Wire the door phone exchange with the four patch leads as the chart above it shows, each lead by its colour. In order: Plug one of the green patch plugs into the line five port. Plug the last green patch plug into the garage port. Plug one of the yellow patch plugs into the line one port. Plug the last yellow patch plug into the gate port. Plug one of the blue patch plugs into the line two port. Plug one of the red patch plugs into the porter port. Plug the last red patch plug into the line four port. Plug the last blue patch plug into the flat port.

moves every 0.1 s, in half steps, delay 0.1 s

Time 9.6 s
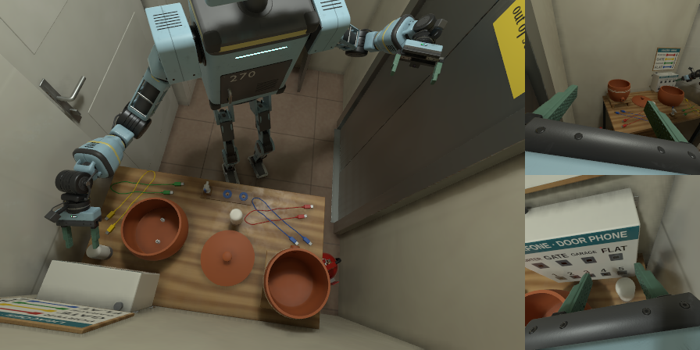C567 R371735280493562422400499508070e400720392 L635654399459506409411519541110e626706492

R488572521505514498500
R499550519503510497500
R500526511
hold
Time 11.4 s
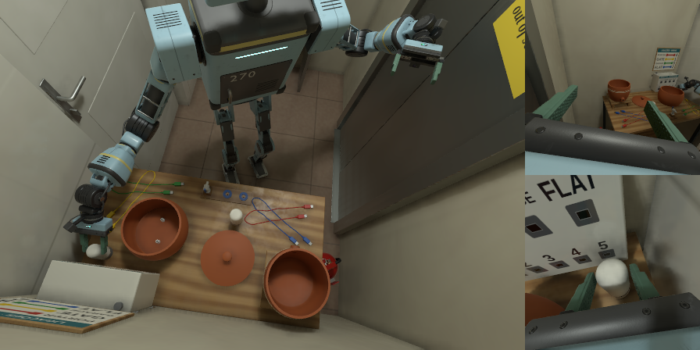C567 R371755277489564424401500514049e406723391 L635653399459506409411520541110e626706492

R497498501
R484494502
R468490505500500500490
R460492508
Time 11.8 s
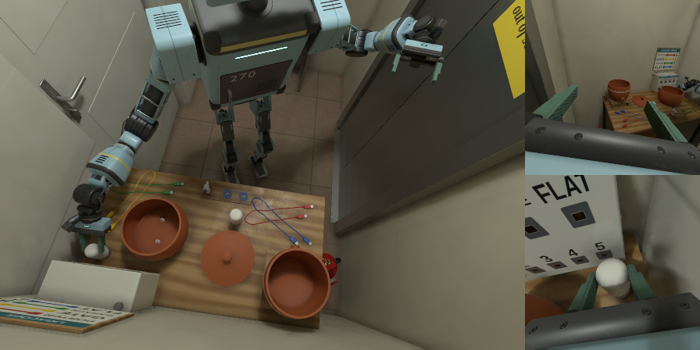C567 R366754278489564424401500514048e404722391 L635653399459506409411520541110e626706492

R460496510
R467502508
R477506504
R489506502
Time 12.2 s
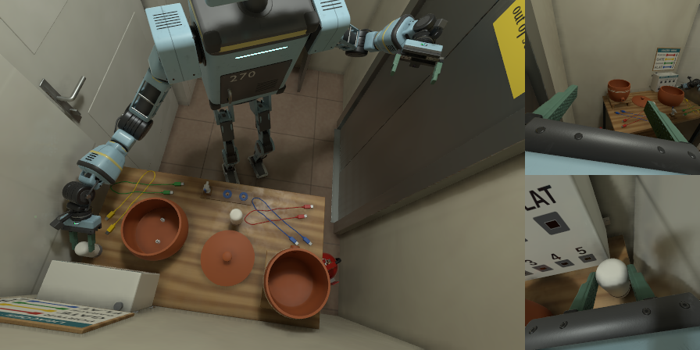C567 R360755280490564424401501514048e401720391 L635653399459506409411520541110e626706492

R496500500499502502500
hold
hold
R500500500500500500513
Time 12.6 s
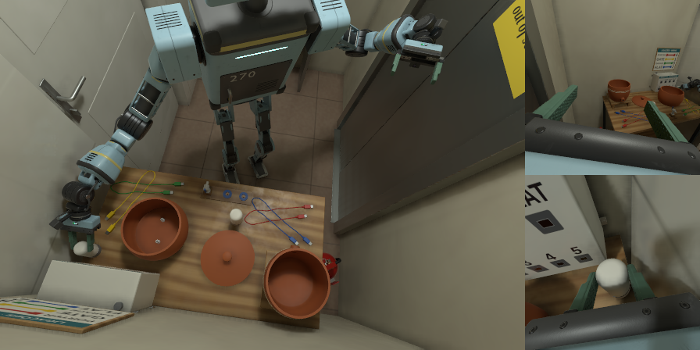C567 R359755280489564424401500515048e401720391 L635654399459506409411519541110e626706492

hold
hold
hold
R501496503
R503476514
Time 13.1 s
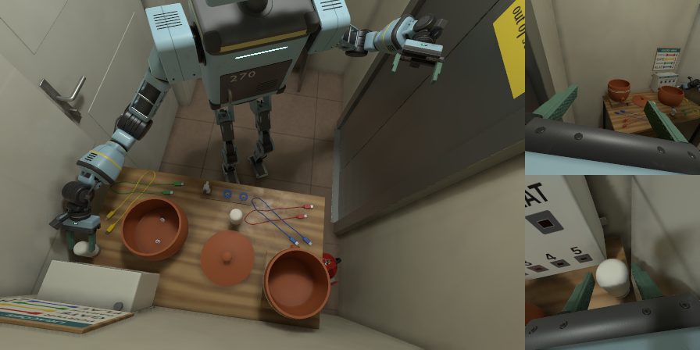C567 R359755280489564424401500515061e401720391 L635654399459506409411519541110e626706492

R508456529500496500473
R528456545502484501500e488508547
R547468557504470501500e486508559
R566488567504456501500e482504568
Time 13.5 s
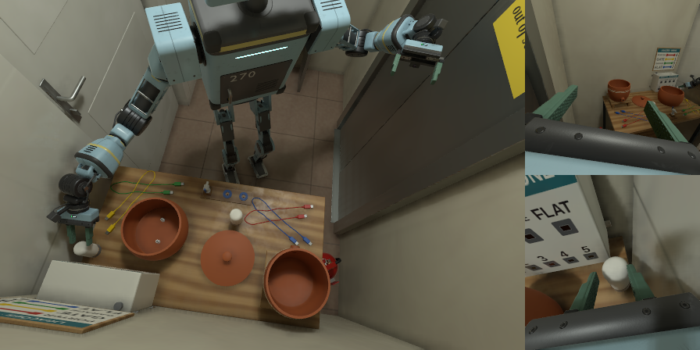C567 R365746289497565424400499503034e398721401 L635654399459506409411520541110e626706492

R578504571504446501500e482500568
R581508572504442501500e485496561
R583510573506440502500e486494553
R582510575506440502500e487492544
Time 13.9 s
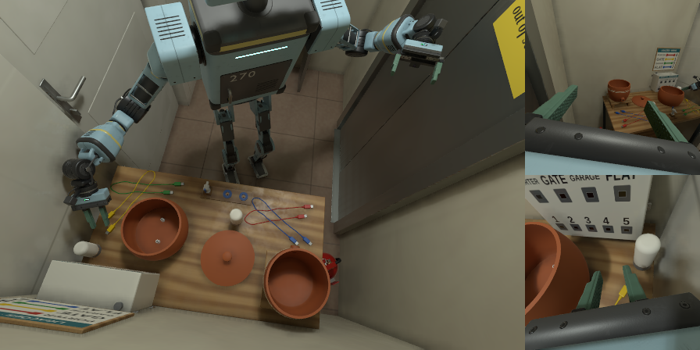C567 R380746303522567429405498468034e394721415 L635653399459506409411520541110e626706492

R582512577504440501500e488492541
R582510577504440501500e491492535
R581512579506442500500
R578514575506442500500
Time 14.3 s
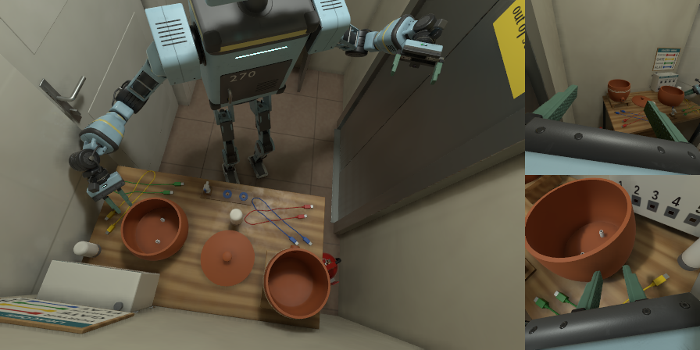C567 R398748320549570448428498430034e392719423 L635654399459506409411519541110e626706493

R571516573504442501500
R563528565504444501500
R553542557504448501500
R536544540502460501500e501502492
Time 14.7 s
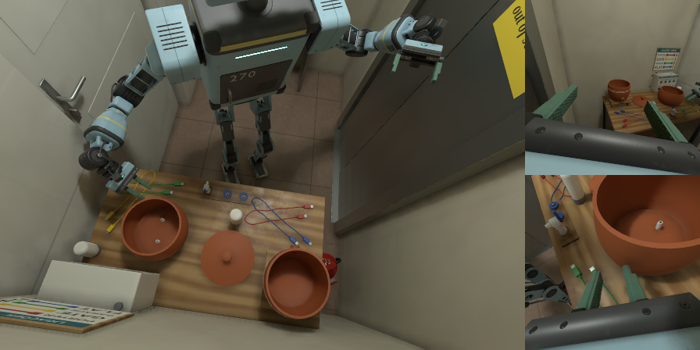C567 R414755336565573477468499405034e390717425 L635654399459506409411520541110e626706492

R520538525502472501500e504504489
R510522513502484501500
hold
hold
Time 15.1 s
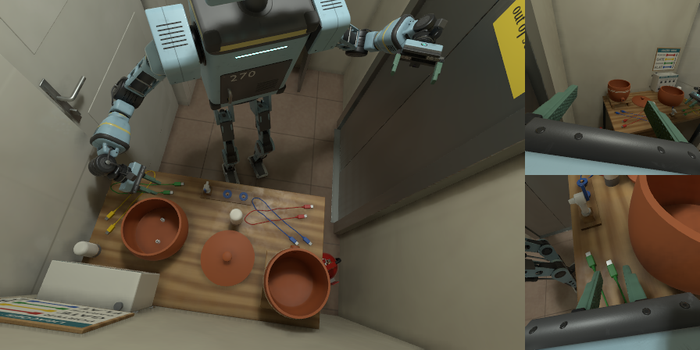C567 R416760340567573487481500402034e390717424 L635654399459506409411520541110e626706493

hold
R513514499499502502494
R524528499499504502500
R528538500499504502500
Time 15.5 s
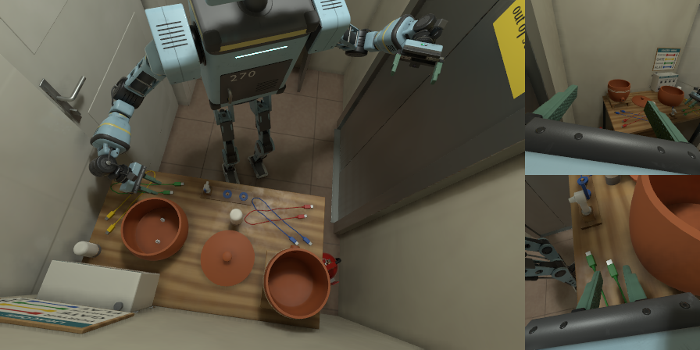C567 R418762340567573487480500402028e392718424 L635654399459506409411520541110e626706493

R523540501
R515538499501502503500
R506528500
R500516500
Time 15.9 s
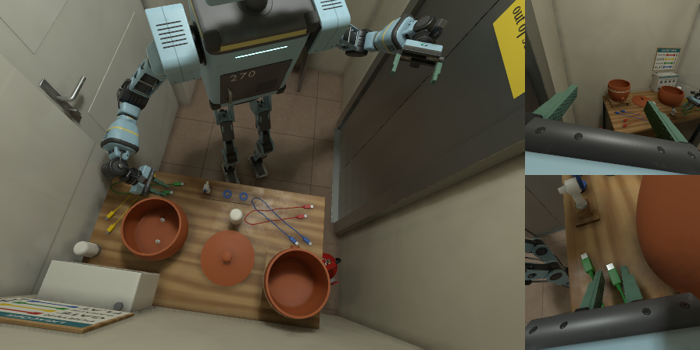C567 R423770340565574486478500402028e394721424 L635654399459506409411519541110e626706493

hold
hold
hold
R500502500
R500506500
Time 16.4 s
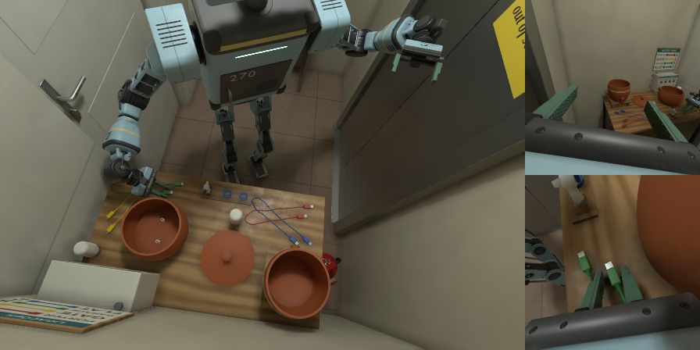C567 R423772340565575486478500402028e395721424 L635654399459506409411520541110e626706493

R500510500
R500510500
R500510500
R500500500
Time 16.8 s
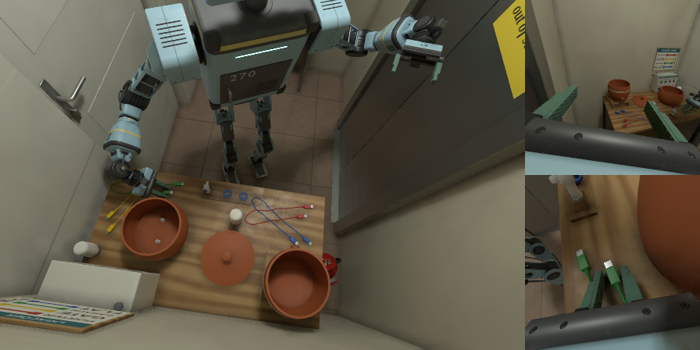C567 R423773340565574486478500402028e395721424 L635653399459506409411520541110e626706493

hold
hold
hold
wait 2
R500500500500500500472
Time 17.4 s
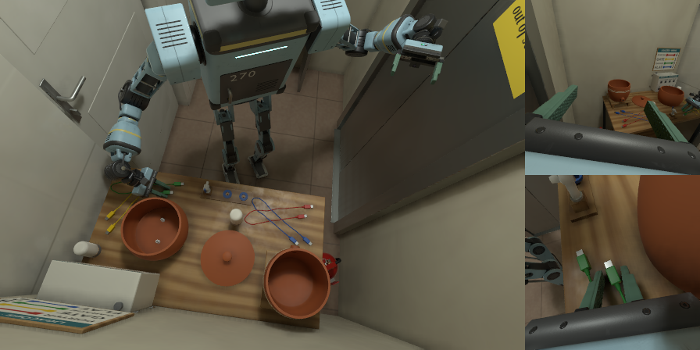C567 R423773340565575486478500402027e395721424 L635654399459506409411519541110e626706493

hold
hold
hold
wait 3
R496478500498504499500
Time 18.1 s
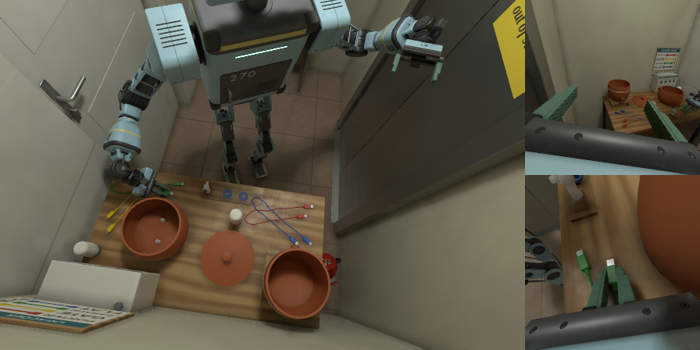C567 R423773340565575486478500402015e395721424 L635653399459506409411520541110e626706493

R490450505498508499500
R483424506500510500500
R477410504500514500500e481480522
R469416492501524498500e488486519
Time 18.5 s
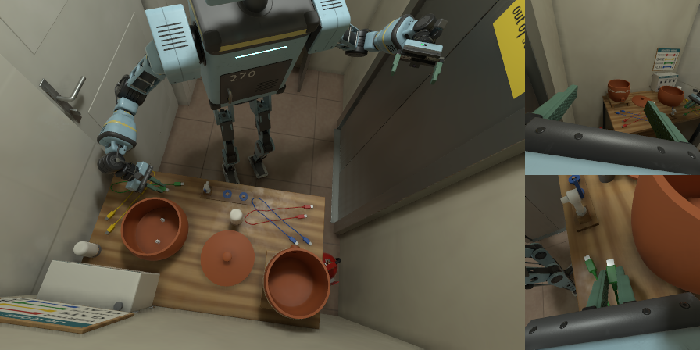C567 R419758340563574479470499405015e391717429 L635654399459506409411520541110e626706493

R457432479501536498500e496492516
R445446466500548500500e502498511
R436460456500556500500
R433470450500558500500
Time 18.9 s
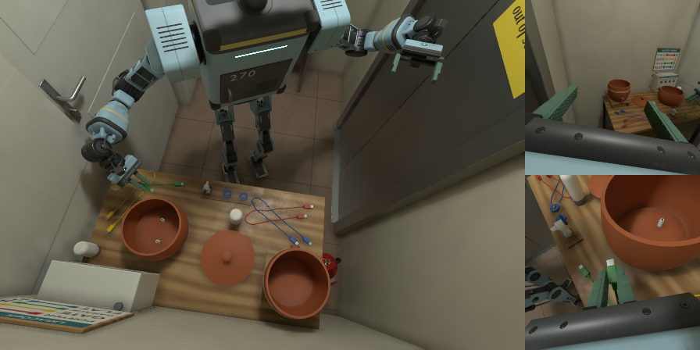C567 R406745332551574457435500424015e391716432 L635654399459506409411519541110e626706493

R433474446500558500500
R433480442500558500500
R434488438499560502500e511516472
R438498429499556502500e513518456
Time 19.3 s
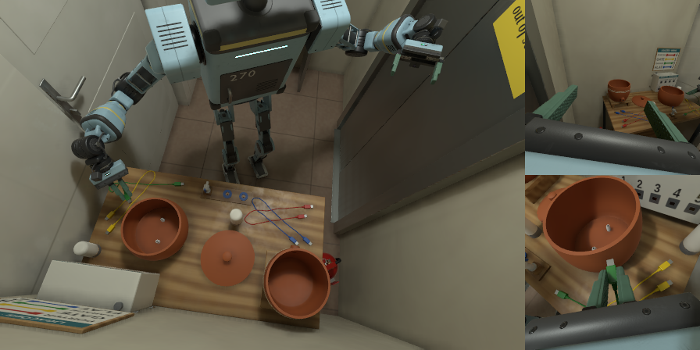C567 R391741319527574439409500459015e392718427 L635654399459506409411519541110e626706493

R442510417500552500500
R445520410500550500500
R452530408500546500500
R456534410499544502500
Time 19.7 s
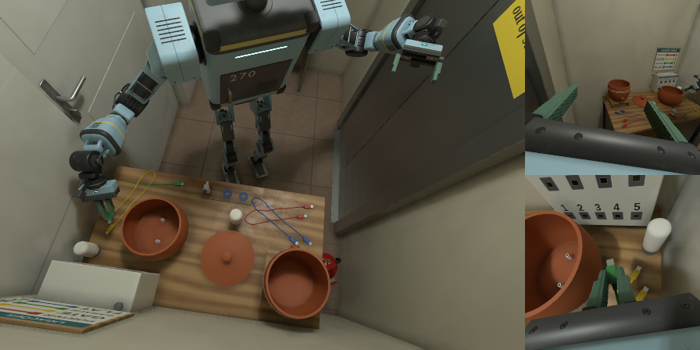C567 R379746299504574433400501494015e395721412 L635653399459506409411520541110e626706493

R460536409499542502500e532508412
R467540414499530502500e532502412
R475544420500516500500
R483536433500508500500
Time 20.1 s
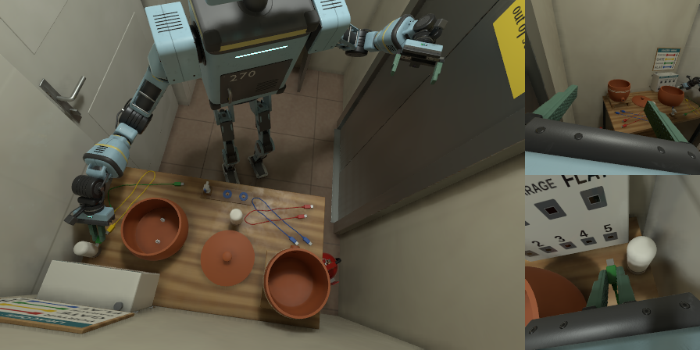C567 R372754281491574433401501514015e400720394 L635654399459506409411519541110e626706493

R489522451
R496510473
hold
R500502500
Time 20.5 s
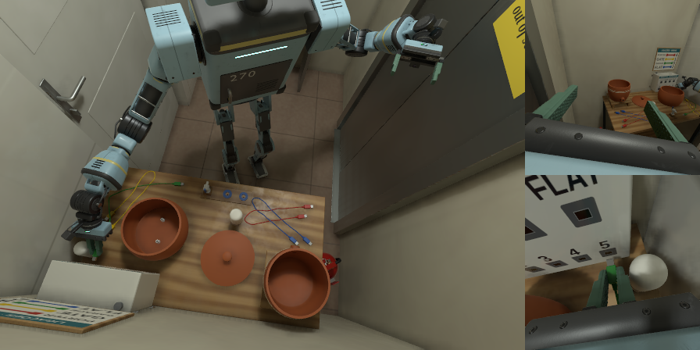C567 R371756276490574433401500515015e402718386 L635654399459506409411519541110e626706493

hold
R501500498
R501500492
R498498484
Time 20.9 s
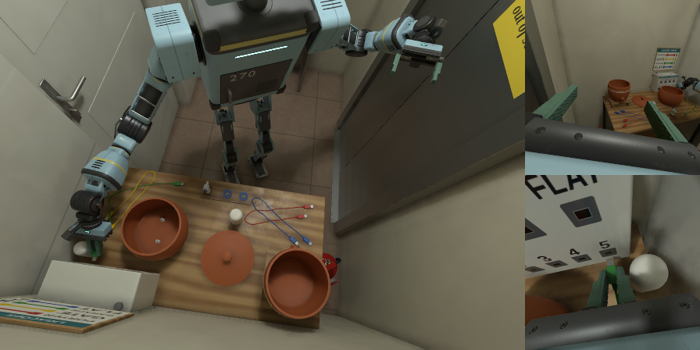C567 R371756276490574433401500514015e402718385 L635653399459506409411520541110e626706493

R497498480
R496500481
R498500484
R496502481
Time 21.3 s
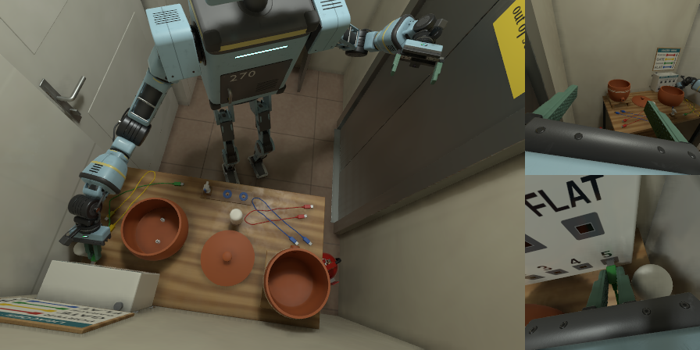C567 R371756272491574434401500514015e402716381 L635654399459506409411520541110e626706492

R496502473
R496502471
R495502468
R496502473
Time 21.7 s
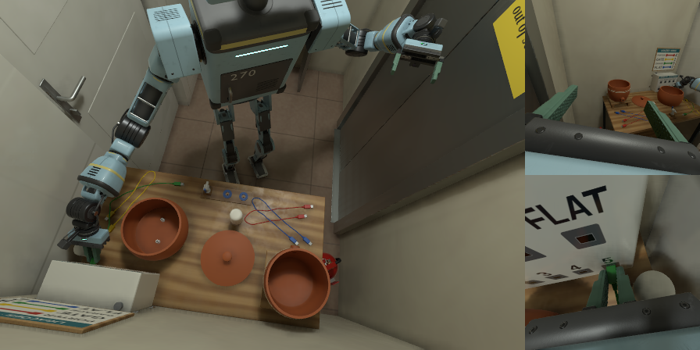C567 R370756270491575435401500515015e403713378 L635653400459506409411520541110e626706493

R496502483
R498502495
R499502502
R502502505497500501500
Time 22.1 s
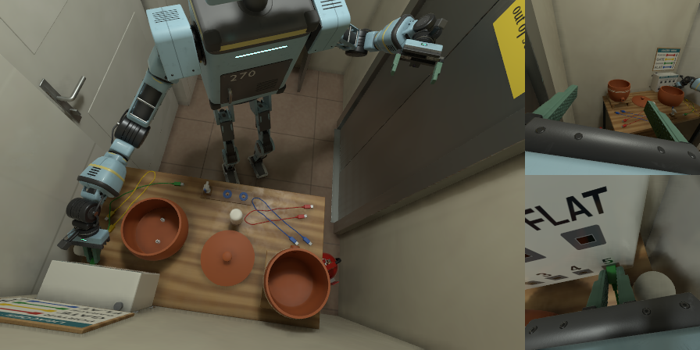C567 R370756270490575434401500515015e402714379 L635653399459506409411520541110e626706493

hold
hold
R501502492
R499500485
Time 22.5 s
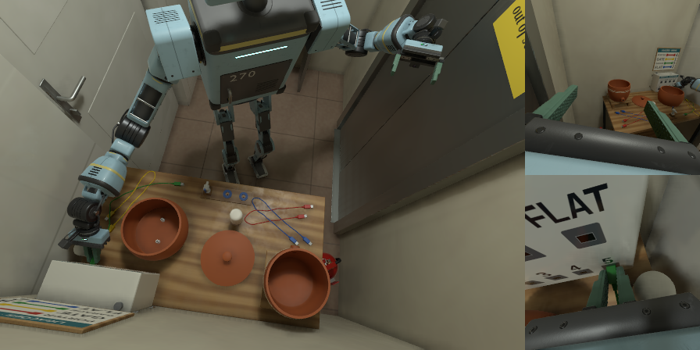C567 R370756270490574434401500515015e402714379 L635654400459506409411520541110e626706492

R498500482
hold
R499502491
R501502496496500500510
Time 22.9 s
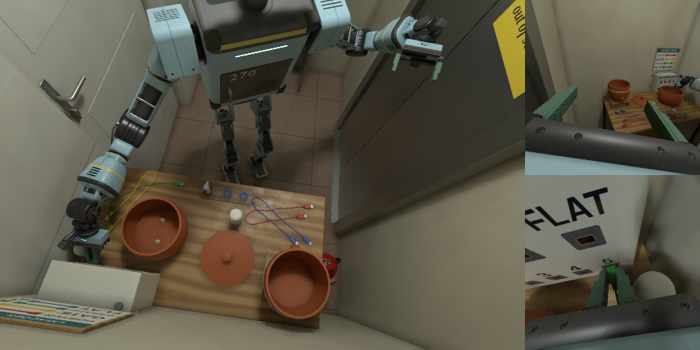C567 R370756270490575435401500515015e402714378 L635653400459506409411520541110e626706493

R501502496497500501506
R502498501
R505472515e498510516
R509450531498498499500e489514534
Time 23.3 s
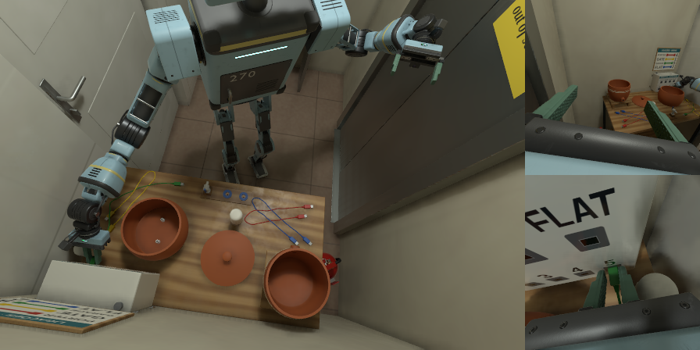C567 R371752271490574434401499514021e402715380 L635654399459506409411519541110e626706493

R519452555500486500500e477516560
R531464574500472500500e468516578
R538482590500460500500e467516590
R543494598500452500500e473510592
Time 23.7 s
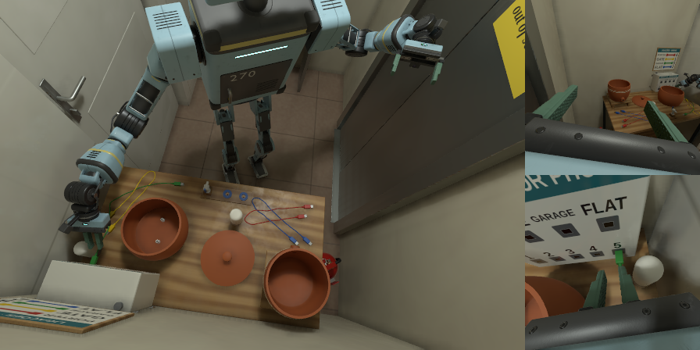C567 R377746285502574433400499496021e396718396 L635654399459506409411519541110e626706493

R545500599500450500500e478504590
R545500599500450500500e480500584
R544502603503450499500e484498580
R544500603501450498500
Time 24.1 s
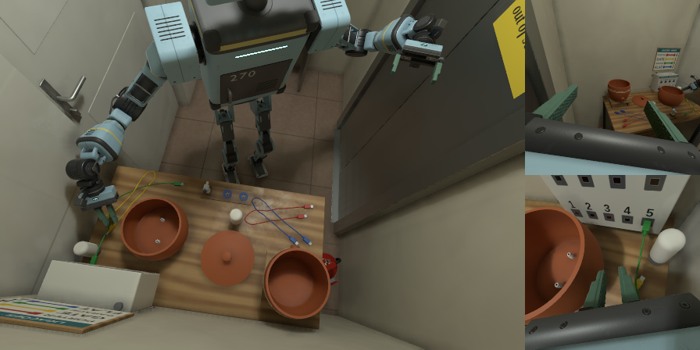C567 R387746308526575439408499460021e392719415 L635654399459506409411519541110e626706493

R544500603500450500500
R545502605500450500500
R543500605501450498500
R544502603501448498513e500490556
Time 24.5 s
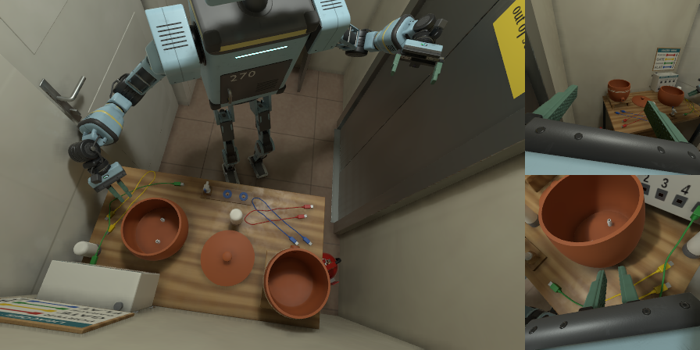C567 R396745330546574452429499430021e390716431 L635653399459506409411520541110e626706493

R554506592501446498500e501490541
R568510574501442498500e496490522
R584516537500442500500e489494483
R592526506502444501500e487500450
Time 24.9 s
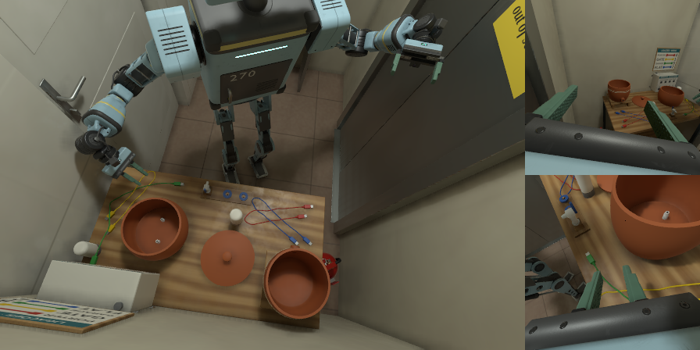C567 R414748345563574478468499405034e390715435 L635654399459506409411519541110e626706493

R585538497501446498500e491504441
R569550503501452498500e499506448
R544548515500462500500e502506467
R522538519500474500500
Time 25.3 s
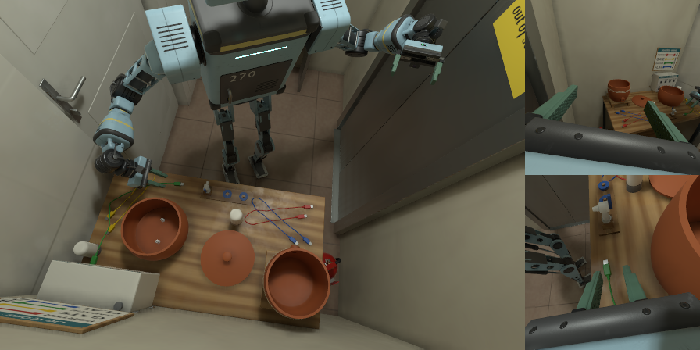C567 R426757346567574499499499400034e389716425 L635653399459506409411520541110e626706492

R509524514500488500500
hold
hold
hold
R509514504500508500494
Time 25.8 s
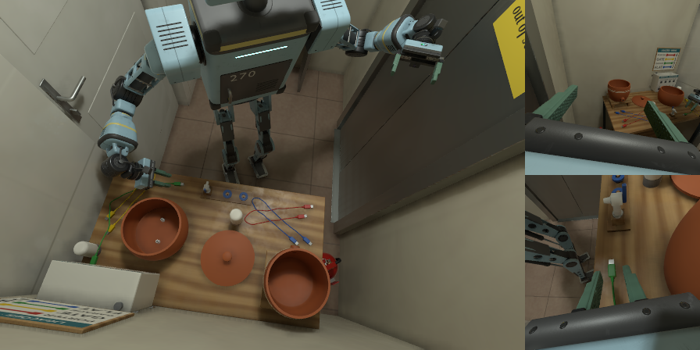C567 R427760348567574502504499400034e389716424 L635654399459506409411519541110e626706493

R521528506500516500500
R525540508502516501500
R522544504500512500500
R513542501500508500500
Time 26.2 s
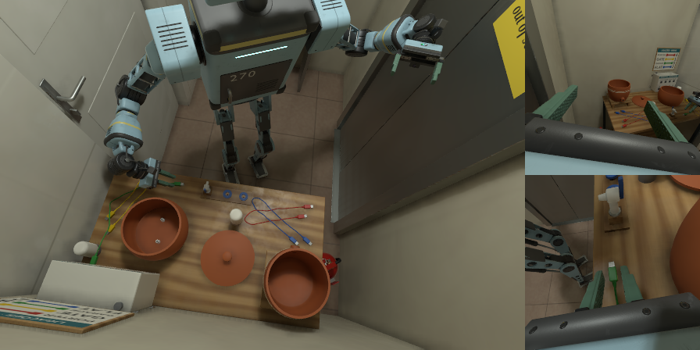C567 R431767349567574497495500400028e394720429 L635654399459506409411519541110e626706493

R504536500
R500522500
R500512500500500500472
hold
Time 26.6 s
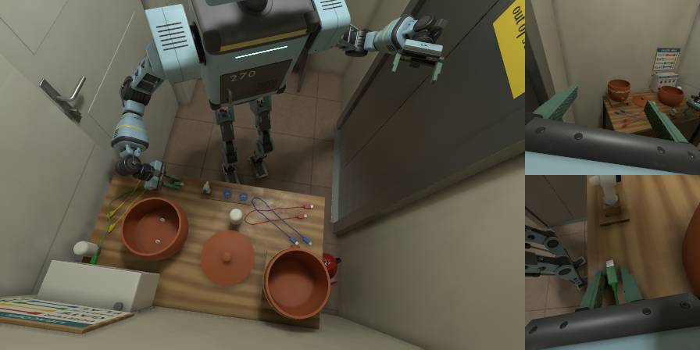C567 R432773349567574495492500400027e395721429 L635653399459506409411520541110e626706492

hold
hold
R498498499
R494474500500506500500e499498513
R486442499500510500500e492490521
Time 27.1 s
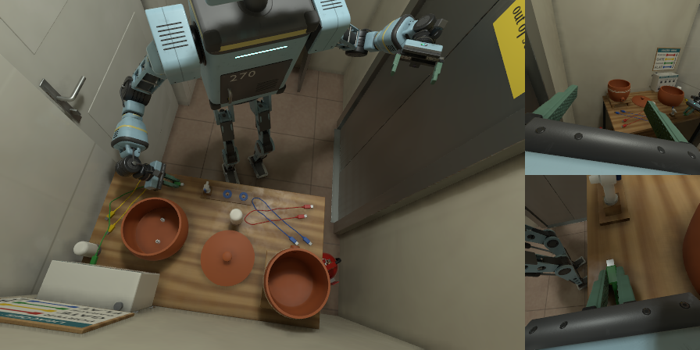C567 R432773349567574495492500400015e395721430 L635654399459506409411519541110e626706493

R475418497500514500500e484482519
R465408491500520500500
R453418477500534500500
R443432465500548500500
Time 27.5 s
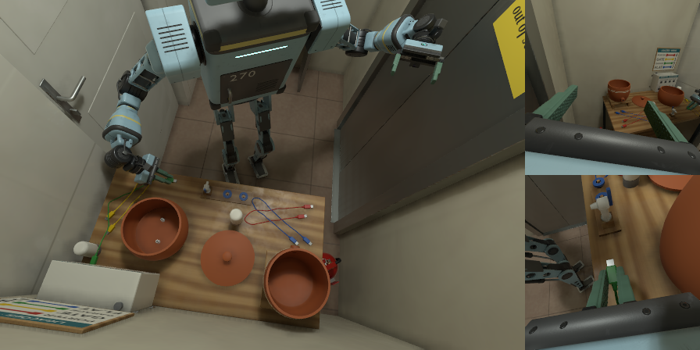C567 R426755348565575485478500403015e391717434 L635653399459506409411520541110e626706493

R432442454500556500500
R424448447500560500500e505504504
R424454442500562500500e507508494
R426460437500562500500e504508484
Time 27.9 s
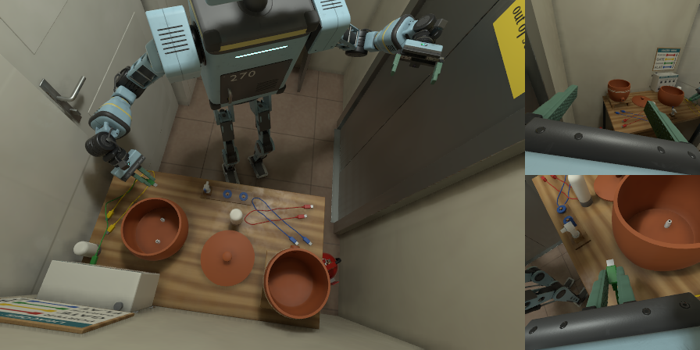C567 R410742337553574459439500421015e392717435 L635653399459506409411520541110e626706493

R432466431500560500500e501508470
R441470421499560502500
R452478408499556502500
R462484399500552500500
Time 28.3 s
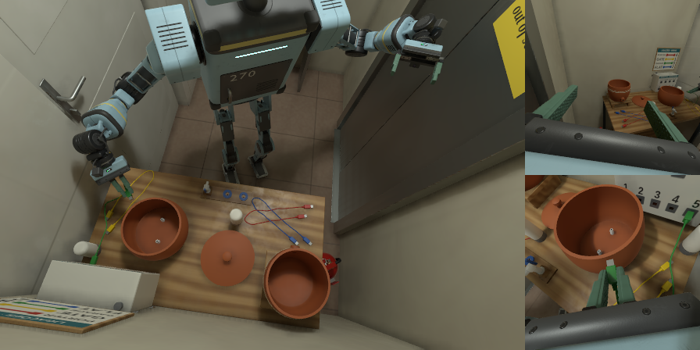C567 R396735321529575440410500456015e391718425 L635654399459506409411519541110e626706493

R473492393500550500500
R480498391499548502500e515508405
R484500391499546502500e526506401
R487502394500544500500e528500399
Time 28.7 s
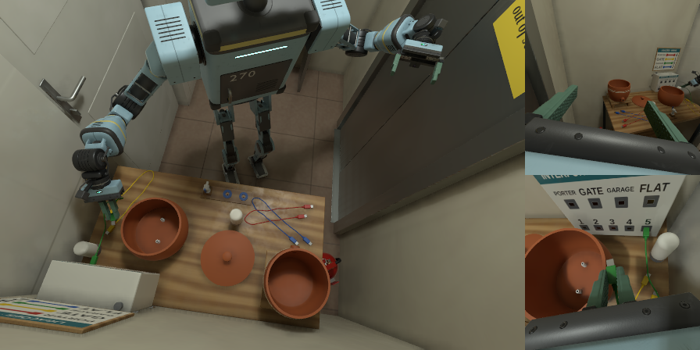C567 R390733298505575434400500492015e394719404 L635654399459506409411519541110e626706493

R489502408500534500500e526492411
R493508424500520500500e523490430
R496508438499510502500
R499512452
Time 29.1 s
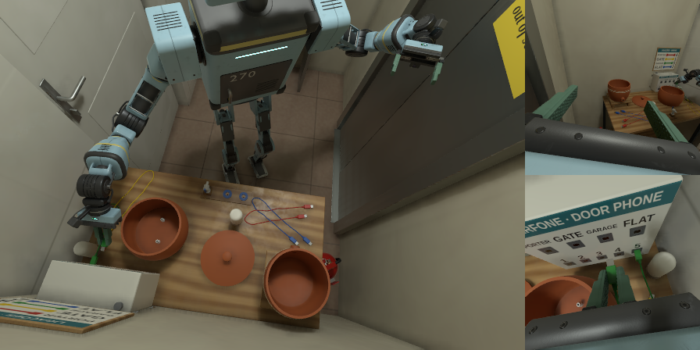C567 R388734279491574434401500514015e399717387 L635653399459506409411520541110e626706493

R502508473
hold
hold
hold
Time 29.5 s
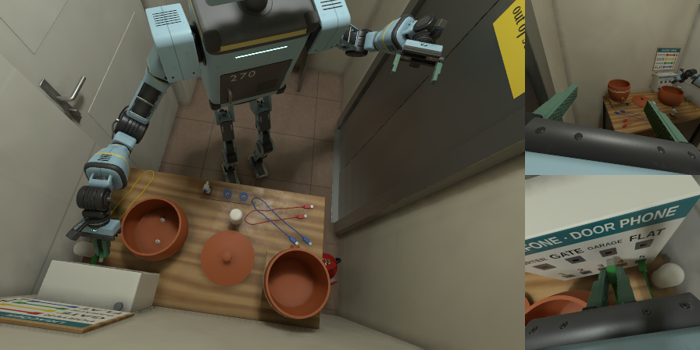C567 R388735274490574434401500515015e400716384 L635654399459506409411519541110e626706493

R497500490
R497500480
R497500480
R498500482
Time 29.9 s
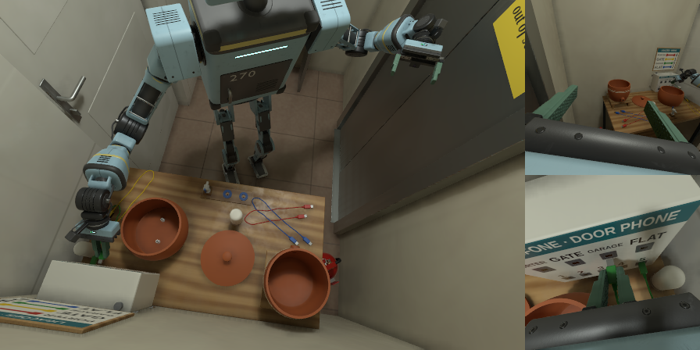C567 R387735271490574434401500515015e400714382 L635653399459506409411519541110e626706493

R498500482
R496500477
R495500474
R496502473498500499500
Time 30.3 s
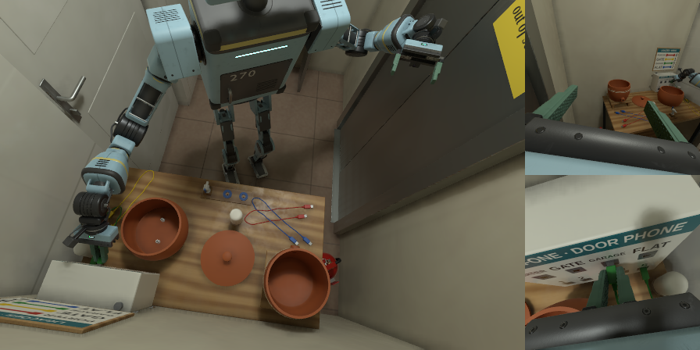C567 R387735269490575435401500515015e401712378 L635653400459506409411520541110e626706493

R495502468
Re495488490
R497502486e483490504
R499502497e483498515
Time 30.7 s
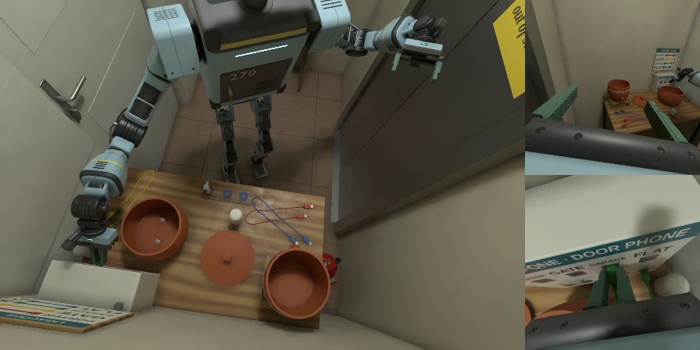C567 R387735267490576435401500515015e399711378 L635653400459506409411520541110e626706493

R501502503
R502502505
R502500505
hold
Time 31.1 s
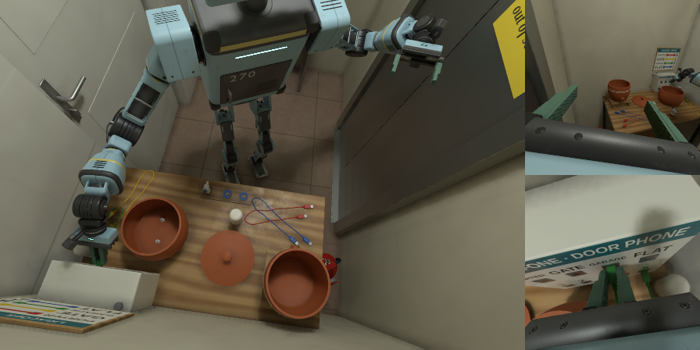C567 R387735267490574434401500515015e398711379 L635653399459506409411520541110e626706492

hold
R500500494
R499500485
R498500484
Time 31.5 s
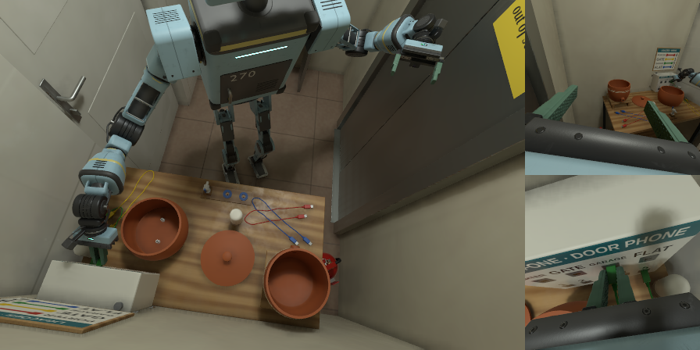C567 R387735267490575435401500515015e398710378 L635653400459506409411520541110e626706492

hold
R497502490
R499502497496500500511
hold
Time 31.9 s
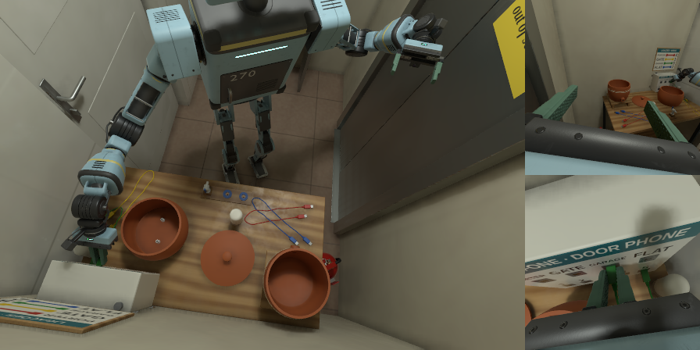C567 R387735267490575434401500515019e398710379 L635653400459506409411520541110e626706493

hold
hold
R500494504
R504478519
